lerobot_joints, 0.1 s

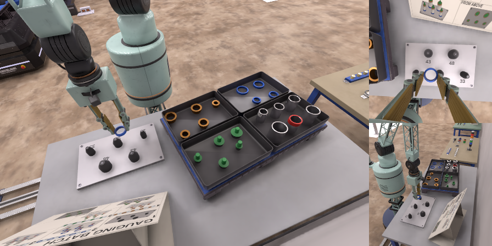R joints 118 39 146 -19 -4 -4, -173 -400 141, 2 -1 -100, -100 9 -2, 47. Torso joints 223. Base. Camera -26 -916 666, 16 62 -77, 94 -33 -7
{"j1.pos": 117.9, "j2.pos": 38.6, "j3.pos": 145.7, "j4.pos": -18.6, "j5.pos": -4.2, "j6.pos": -4.0, "grip.pos": 27, "t1.pos": 223.3, "forward.pos": 0.0, "left.pos": 0.0, "turn_left.pos": 0.0}

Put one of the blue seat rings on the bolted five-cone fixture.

{"j1.pos": 121.4, "j2.pos": 41.0, "j3.pos": 144.8, "j4.pos": -0.7, "j5.pos": -5.9, "j6.pos": -28.6, "grip.pos": 21, "t1.pos": 223.3, "forward.pos": -0.3, "left.pos": 0.1, "turn_left.pos": 0.0}
